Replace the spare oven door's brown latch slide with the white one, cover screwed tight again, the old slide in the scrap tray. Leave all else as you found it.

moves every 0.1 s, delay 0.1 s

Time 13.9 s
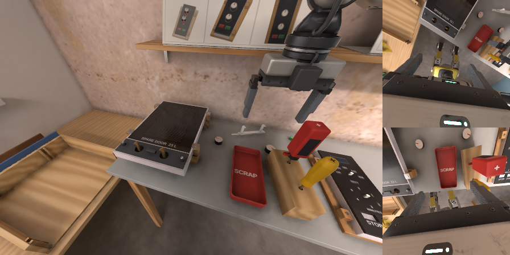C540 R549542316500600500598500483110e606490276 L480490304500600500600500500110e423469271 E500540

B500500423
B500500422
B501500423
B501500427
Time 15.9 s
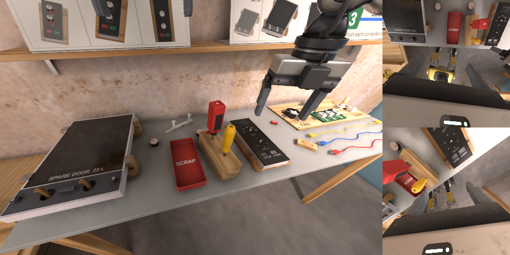C540 R557543320500600500598500483081e610493272 L487497312500600500600500507092e429470277 E500540

R538505517500499500495e510510492 L536538535500491500492e533512520
R530504513 L536539536500491500500e536514519
R520502509 L536539536501490499493
R510501505 L536539536501490499500
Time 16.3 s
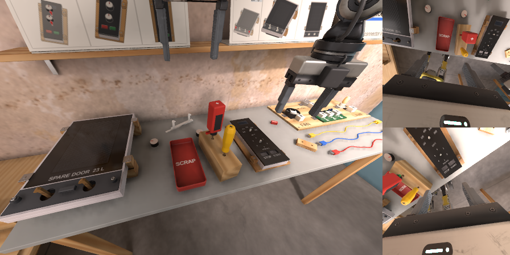C540 R572545326499600500599500484075e615498269 L502514327499600499598501520077e443476286 E500540

L536539536501491500493
L533539533501491500500
L528539528501492499500
L518533518501495499500
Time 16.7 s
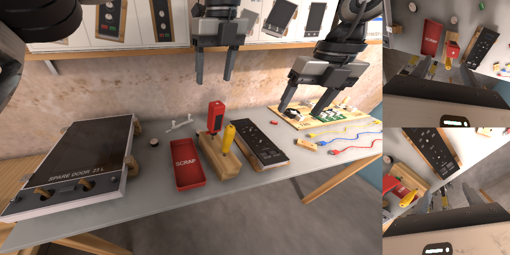C540 R573545327500600500599500484075e615499269 L515529339499600499595501532070e461488294 E500540

L509525509
L503513503
L500504501500500500500
hold
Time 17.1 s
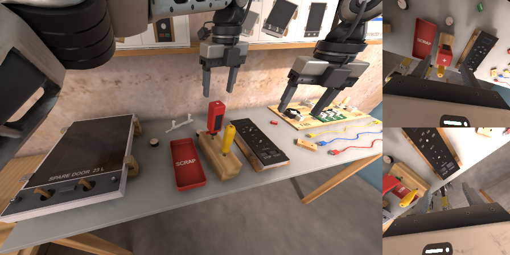C540 R573545327500600500599500484075e615499269 L521540344500600500593500536070e467495297 E500540

hold
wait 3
L501509495
L502519491
L502527493500501500500
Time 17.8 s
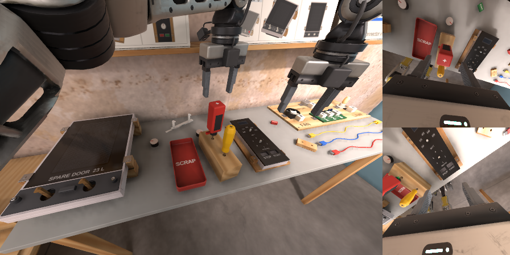C540 R573545327500600500599500484075e615499269 L521541344500600500593500536070e466495297 E500540

L501532497e493505504
L500534499500500500500
L500533500
L500529500
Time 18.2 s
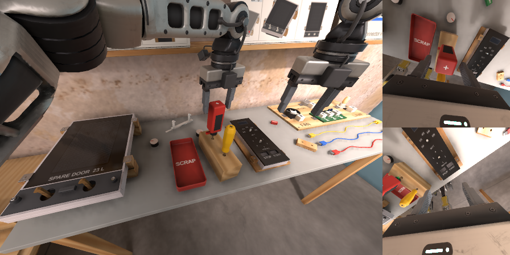C540 R573545327500600500599500484075e615499269 L521554342500600500593500536070e463497299 E500540

L500524500
L500514500
hold
hold
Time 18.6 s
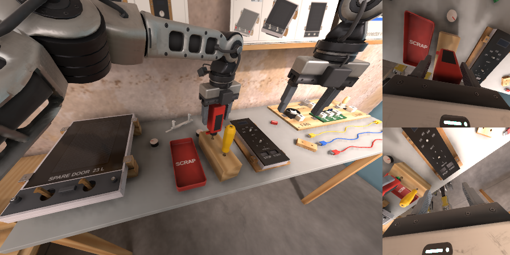C540 R573545327500600500599500484075e615499269 L521564342500600500593500536070e462501301 E500540

hold
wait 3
L500500500500500500460
L500500500500500500460
L500500500500500500460
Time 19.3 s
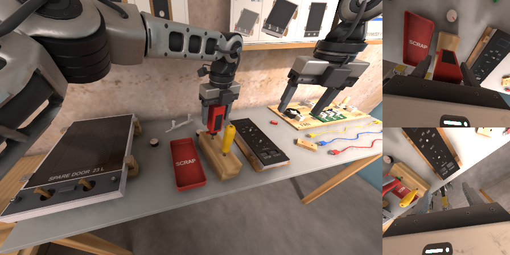C540 R573545327500600500599500484075e615499269 L521564342500600500593500536056e462501301 E500540

L500500500500500500460
L500500500500500500490
L500500500500500500490
L500493500500500500490
L500482500
L500468500
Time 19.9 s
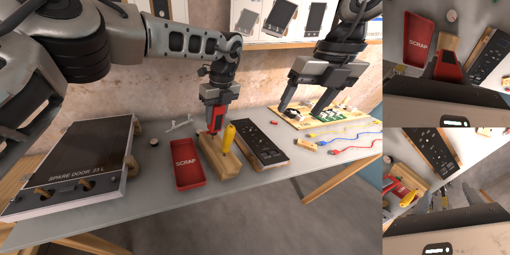C540 R573545327500600500599500484075e615499269 L521564342500600500593500536042e462500301 E500540

L500458500
L500454500
L498454499
L487460497500497500500
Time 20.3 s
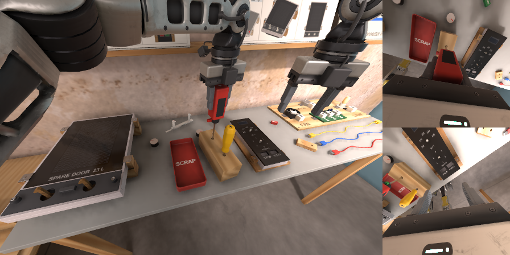C540 R573545327500600500599500484075e615499269 L521547342500600500593500536042e464495298 E500540

L467469494500492500500e469476493
L450477492500489500500e450473492
L442482491500487500500e443477490
L440486490499486500500e443483487
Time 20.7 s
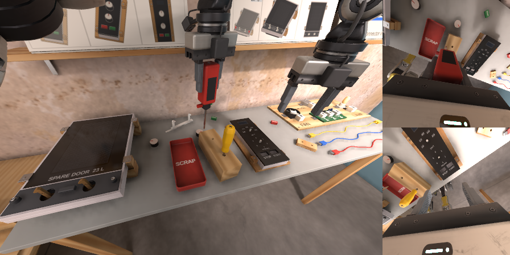C540 R573545327500600500599500484075e615499269 L509534340500600501590500545042e452486295 E500540

L441487490499486500500e446487483
L449489491500488500500e456491483
L462491493500491500500e468495487
L477495496499494501500e482498492
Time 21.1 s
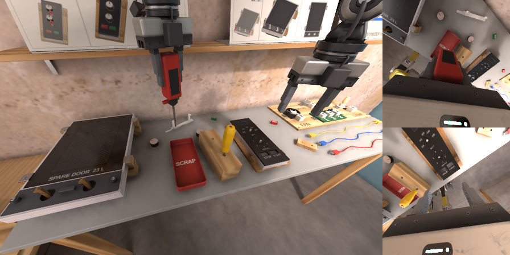C540 R573545327500600500599500484075e616499269 L485528336501600501579499561042e430480288 E500540

L490498498e493499497
Le498500499
hold
hold
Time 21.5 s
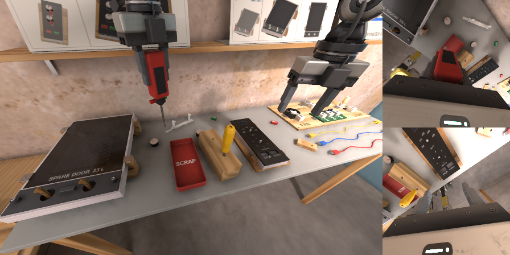C540 R573545327500600500599500484075e615499269 L479527334500600500576500565042e425479286 E500540

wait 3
R489500496
R478500492
R473500490
R476500491
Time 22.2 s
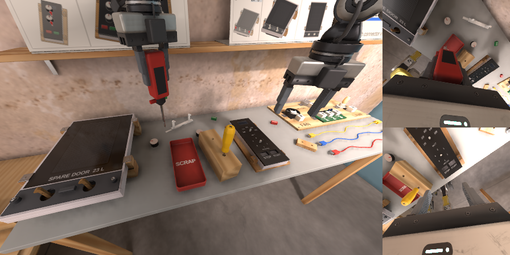C540 R569545325500600500599500484075e614498270 L479527334500600500576501565042e425480286 E500540

R486500494
R495500497
hold
R500500500
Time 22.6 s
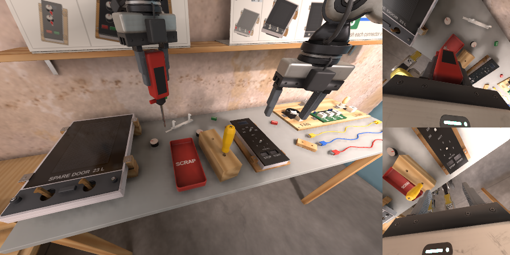C540 R562545322500600500599500484075e613497271 L479527334500600500576501565042e425480286 E500540

B500500501
B500500507
B500500517
B500500529
R499500500 L499499500 B500500541
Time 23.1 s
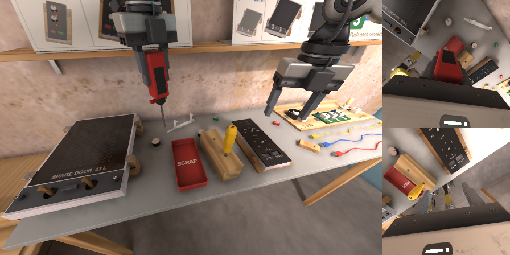C540 R562545323500600500599500484075e612497271 L479527334500600500576501565042e425480286 E500540

L499499500 B500500552
R499500501 L498499500 B500500561
B500500568
B500500573
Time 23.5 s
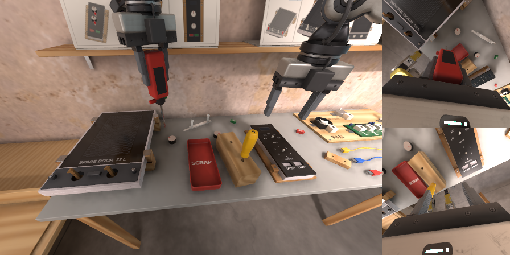C540 R562545323500600500599500484075e612496272 L478527334500600500576500565042e425480286 E500540

B500500576
B500500577
B500500576
B500500573
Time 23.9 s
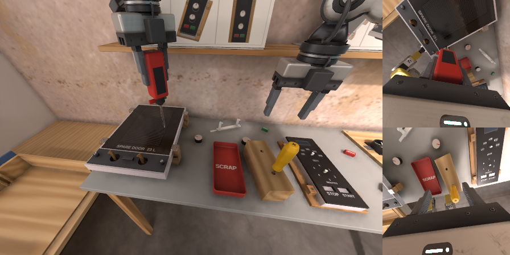C540 R562545323500600500599500484075e612496272 L478527334500600500576500565042e425480286 E500540

B500500568
B500500562
B500500553
B500500543
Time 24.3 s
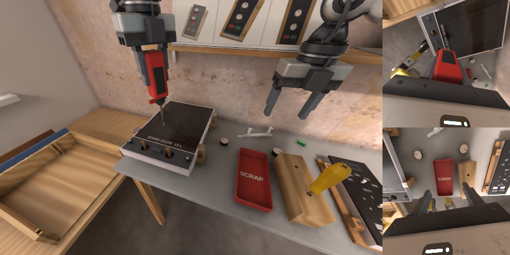C540 R562545323500600500599500484075e612496272 L478527334500600500576500565042e425480286 E500540

B500500531
R501500499 L501499500 B500500519
L502499500
hold
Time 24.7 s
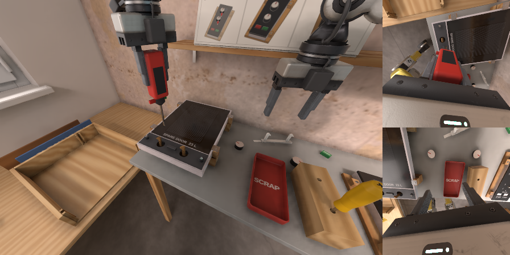C540 R562545323500600500599500484075e613496272 L478527334500600500576500565042e425480286 E500540

hold
hold
hold
R489498500505496501500 L502498498
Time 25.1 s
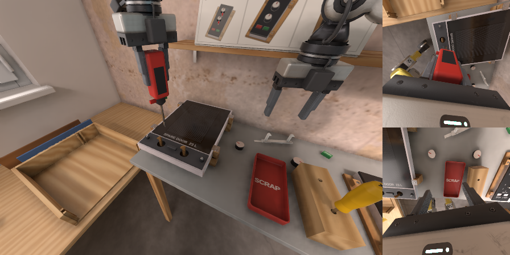C540 R562545323500600500599500484075e613497271 L479527334500600500576501565042e425480286 E500540

R475496501510492503500 L503497496
R458493502517487505500 L502498496
R445491502523483506500e493491502 L500499498500501499500
R437489502526481507500e489488504
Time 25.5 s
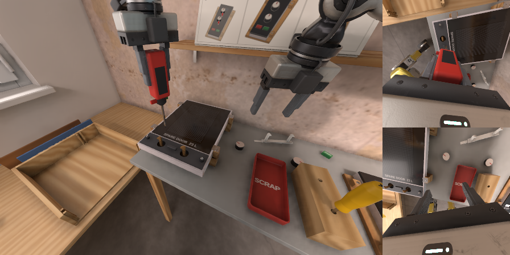C540 R549543323494598518600507499075e612496272 L479527333500600500576500565042e425479286 E500540

R433486501527480508500e486487507
R432486501528479508500e483488511
R432486501528479508500e479488514
R431485500527479508500e475488517
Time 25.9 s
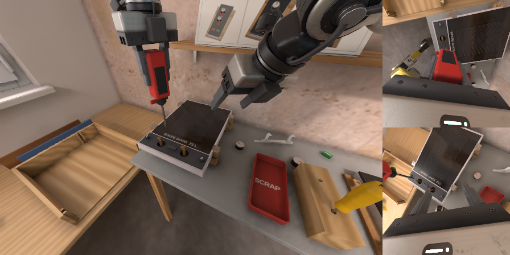C540 R520538324474582550594511532075e605490275 L479527333500600500576500564042e425479286 E500540

R432485499527479508500e471491520
R438488499525481508500e471497522
R447492502521484507500e473504523
R461500509512490504500e476507522
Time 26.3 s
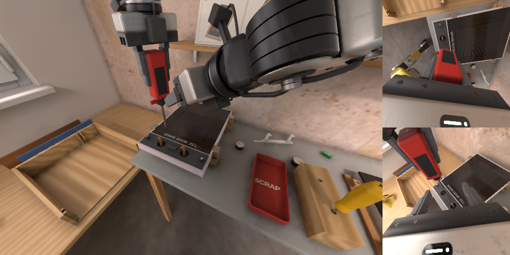C540 R493532324449556565580503560075e593486284 L479527333500600500576500564042e425479286 E500540

R473509516e478509520
R480514521e480510518
R482516521501500501500e481512516
R485514519
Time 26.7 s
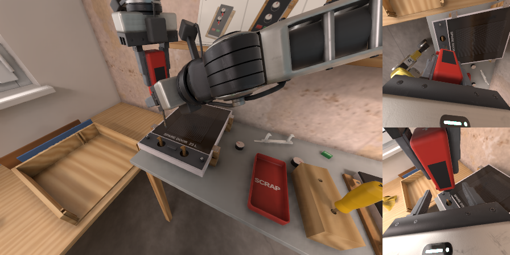C540 R481536331444551566576500565075e583489292 L479527333500600500576500564042e425479286 E500540

R487511515
R493506509
hold
hold
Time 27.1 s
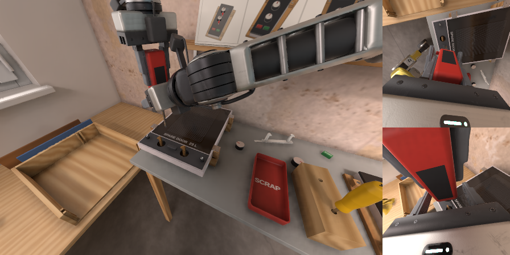C540 R477540336444550566576500565075e577493296 L479527333500600500576500564042e425479286 E500540

hold
R500500500
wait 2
R503500502
R506500505
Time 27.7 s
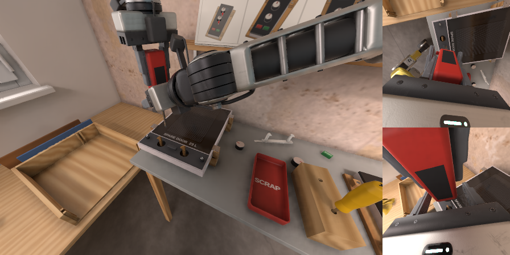C540 R477540336444550566576500565075e577493297 L479527333500600500576500564042e425479286 E500540

R507500506
R507500506
R505500504
L499499499500500501500
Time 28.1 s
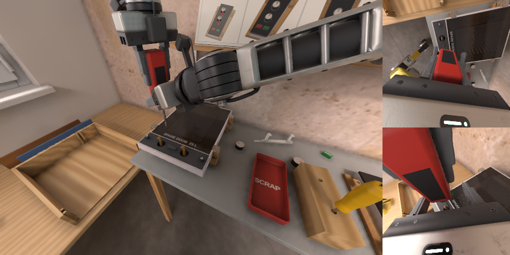C540 R480540339444550566576500565075e580494296 L479527333501600500576499564042e425479286 E500540

hold
hold
R500497493
R501493485
